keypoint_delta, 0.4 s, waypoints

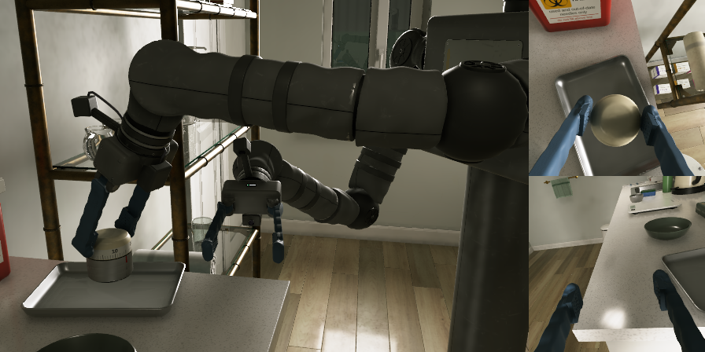R -32 308 692, -7 26 -96, -100 0 8, 88. L -221 267 653, -43 86 25, 50 0 87, 60. Camera 360, 0 27 96, 100 0 0

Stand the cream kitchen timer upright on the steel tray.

R500500500500500500500500499 L500520500495500491505500508
